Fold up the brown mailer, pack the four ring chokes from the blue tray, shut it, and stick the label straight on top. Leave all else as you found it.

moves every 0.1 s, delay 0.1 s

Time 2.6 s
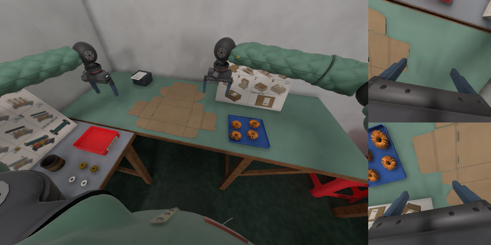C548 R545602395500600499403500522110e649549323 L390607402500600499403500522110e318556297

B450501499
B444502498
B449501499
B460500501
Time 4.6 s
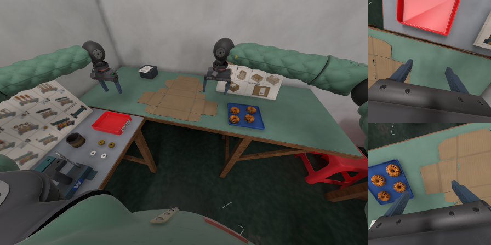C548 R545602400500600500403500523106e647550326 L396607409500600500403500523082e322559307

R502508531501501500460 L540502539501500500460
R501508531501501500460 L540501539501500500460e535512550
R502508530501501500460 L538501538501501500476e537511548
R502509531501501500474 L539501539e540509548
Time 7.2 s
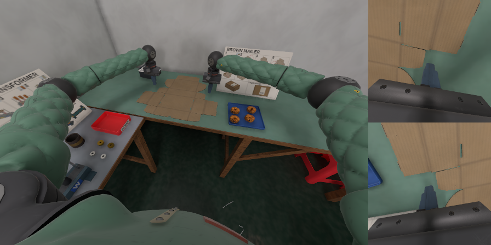C548 R546626434500600500403499526000e628562337 L447626460500600500403500525000e370574358

R498516501 L502516500
R498522501499500499500 L502522500
R498522501 L502521500
R498517500 L501517500
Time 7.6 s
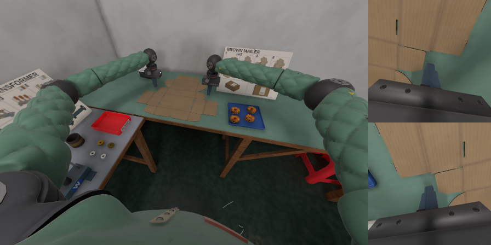C548 R545631435500600500403500526000e626565338 L447631461500600500403500525000e371577358

R500512499 L501511499
R501505499 L500505498
hold
hold
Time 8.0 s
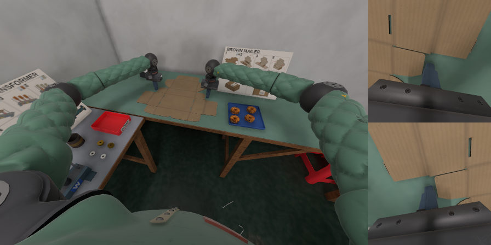C548 R545638435500600500403500526000e625567338 L447638461500600500403500525000e372579358

R496501500 L505500497
R492500501 L508499497
R492496501 L508495497
R496490499 L504490498
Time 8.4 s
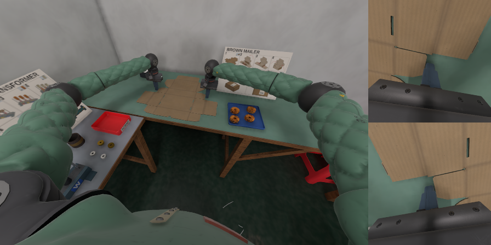C548 R543638436500600500403500526000e624568339 L448638461500600500403500525000e372579359

R497483499 L504483498
R495478499 L506478497e509494507
R492476500 L509475496e510492508
R491478500 L509477496
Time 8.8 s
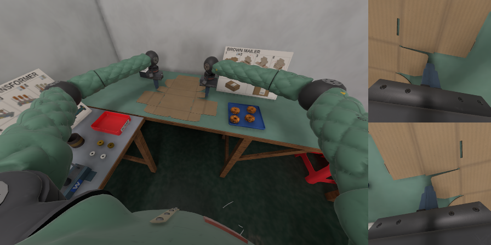C548 R542634436501600499403501526000e623565339 L449634460499600500403499525000e372577359

R502493498 L498492500
R514509496 L486509503
R513520497 L489520502
R502519499 L501519499
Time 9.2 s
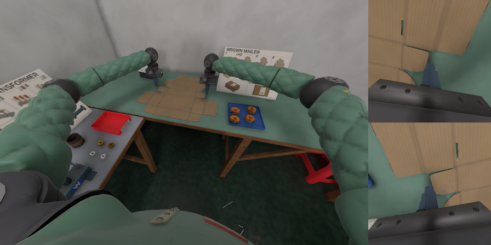C548 R543631436501600499403501526000e624564339 L448631461500600500403500525000e372576359

R494505500 L508505497
R491488501 L509487496
R487475501 L513475495
R482473502 L518473494
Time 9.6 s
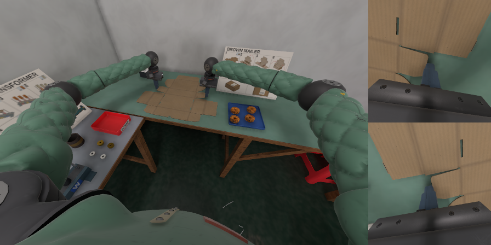C548 R542634436501600499403501526000e623565339 L449634460500600500403500525000e372578358

R475476505 L526476493e518494512
R470483506 L531482491
R465492508 L536492490
R466499508501500502500 L536499491499500499500
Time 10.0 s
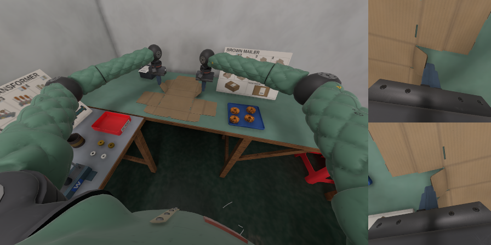C548 R533625439501600499403501526000e616561343 L458624459500600500403499526000e375574362

R471501506502500505500 L531500492499500495500
R477502504503500509500 L526501491498500491500
R480505503503500512500 L521505492497500489500
R483510503503500512500 L519510493497500488500
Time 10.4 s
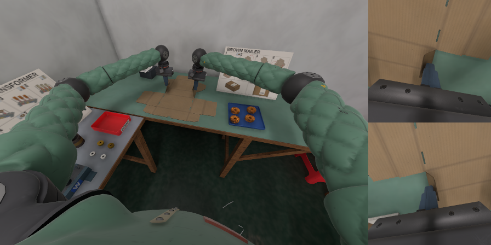C548 R521626441494600501403494526000e609563345 L471626455506600498404506526000e380577363

R487517503503500510500 L514516495498500490500e507516500
R492520502503500508500 L509520497498500492500
R497520500 L504519499
R500516499 L502516499
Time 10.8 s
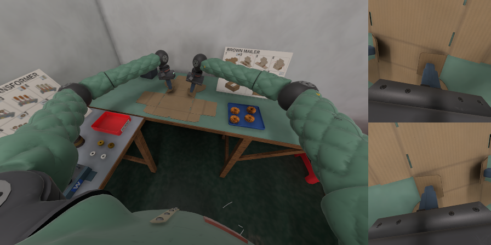C548 R515631443481598505405481525000e610572344 L476631453519598495405519525000e380583362

R500509498 L501508499
R501502498 L500502499
R503491498499500499500 L498491499500500502500
R507478497498500497500 L494478500501500504500
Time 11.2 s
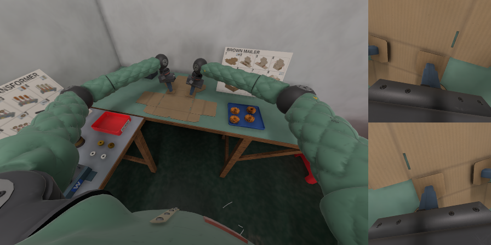C548 R515637443479598506406478525000e610574344 L477636453522597494406522525000e380585362

R514461495498500493500 L487461502502500507500
R520452490498500491500 L479452501503500509500e500475506
R523458477498500491500 L470458491503500508500e488476499
R523474462498500493500 L463474477502500507500e476486489
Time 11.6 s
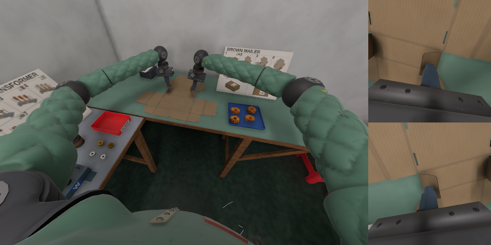C548 R518626442485599504404485525000e612565344 L473626454515599496405515525000e378577362

R520489450499500496500 L460489466500500505500
R517496445499500497500 L460496460500500503500
R515503442e530501484 L461502456500500502500
R512507442498500498500 L463505455500500502500
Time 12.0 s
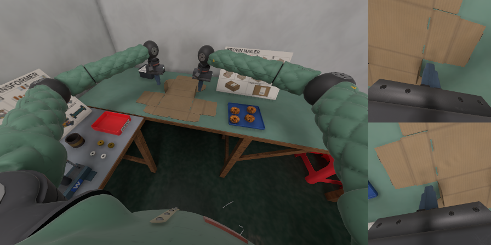C548 R528617423494600502403494526000e626559338 L456617442506600499404506526000e363573354

R508511441498500498500 L466510453500500503500
R504515442499500497500 L470514452500500503500
R502520444499500497500 L472519452500500502500
R501523449 L476522456500500502500e474498471
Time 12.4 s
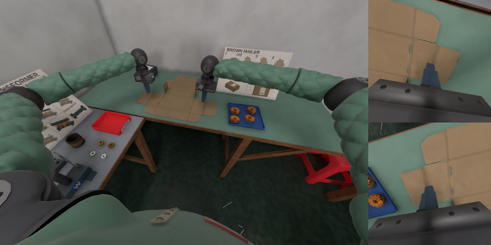C548 R531621399498600501403498526000e639560331 L441621423502600500403502526000e346573339

R500529465499500499500 L485528470
R501533482 L494531485
R500529495 L499528496
R500520499 L499520499
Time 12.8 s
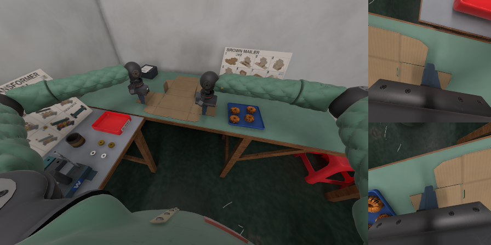C548 R532633385500600501403500526000e643566328 L434633411500600500403500526000e338573330

R500509499 L501509498
R501502498 L501501498
hold
hold
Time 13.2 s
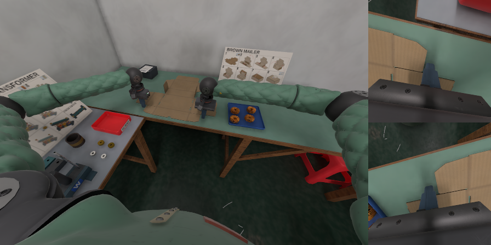C548 R531638385500600500403500526000e643569327 L434638411500600500403500526000e337574329

R494500497 L504500495
R488500496 L506499493
R489496496 L506495493
R495490498 L503490496
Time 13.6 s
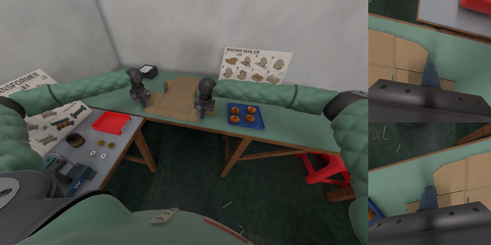C548 R529638385500600500403500526000e641569328 L434638410500600500403500526000e337574329

R497484500 L504483498
R495480500500500501500 L506479498
R493477501 L509476497
R492479501 L509479497
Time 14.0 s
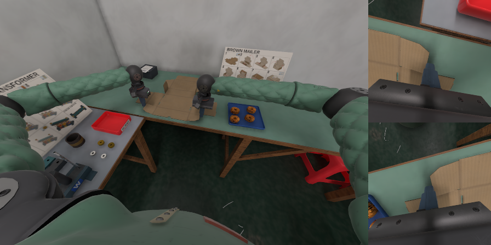C548 R528633384501600500403501526000e640567329 L435633409500600500403500525000e338573329

R503492499 L498492500
R515509496 L487509503
R513520496 L489519502
R501519498 L501519499
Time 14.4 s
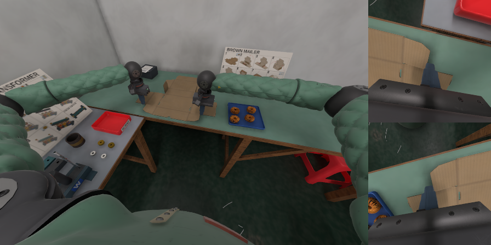C548 R529631384500600500403500526000e642566328 L434631409500600500403500526000e337573329

R494506501 L507506498
R491489502 L510488497e507499509
R487476502 L513476495e508495511
R482473503 L519473493
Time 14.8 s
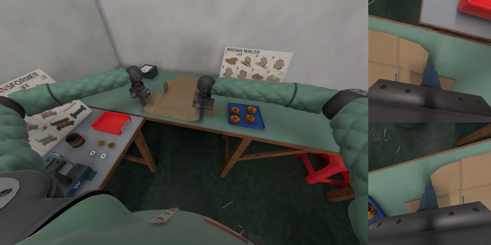C548 R528635384500600500403500526000e641568329 L435635409500600500403500526000e338574329

R476477505 L525477492
R471483506e473494518 L531483491
R466493508e470497519 L535493490
R466498509e469502518 L535498491500500499500
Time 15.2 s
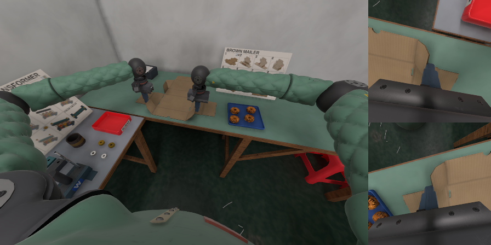C548 R519625387501600500403501526000e633563335 L444625407500600500403500526000e341572334

R471500507502500505500 L531499491499500495500
R477502504503500510500 L526502492498500491500
R481506503503500512500 L522506492497500489500
R482511503503500512500 L520510493497500488500
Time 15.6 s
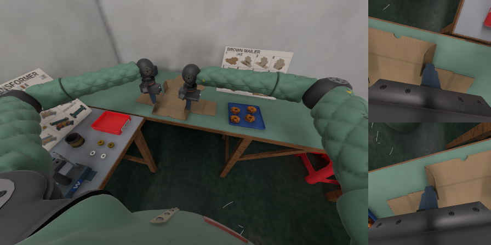C548 R507625390494600501404494526000e626565338 L457625403506600498404506526000e346575338

R487517503503500510500 L513516496498500490500
R491521501503500508500 L508521497498500492500
R496519500 L504520498e501507499
R499515499 L502515498e502504501
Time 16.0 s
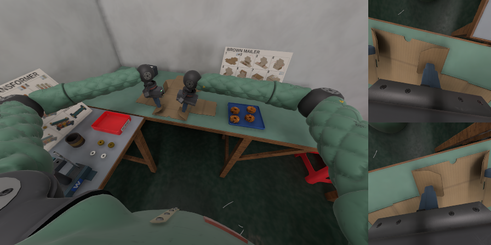C548 R501632392480598505405479525000e627574337 L462632402520598494405521525000e345579336

R501509499500500501500 L501508499e503505502
R502503499 L500502499
R504493498499500498500 L498492500500500501500
R507481497499500496500 L495480501501500503500
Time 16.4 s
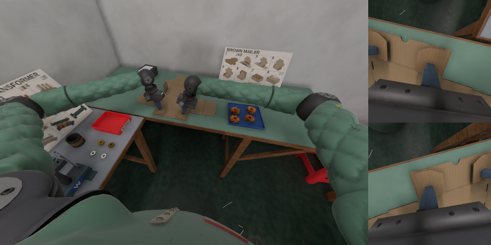C548 R500636392478597506406477525000e627577336 L463636402521598494406522525000e345580336

R513464496499500494500 L488463502502500506500
R521453494498500492500 L481454504502500509500
R533456495498500491500 L472458511502500509500
R543469498498500493500 L465470520502500507500
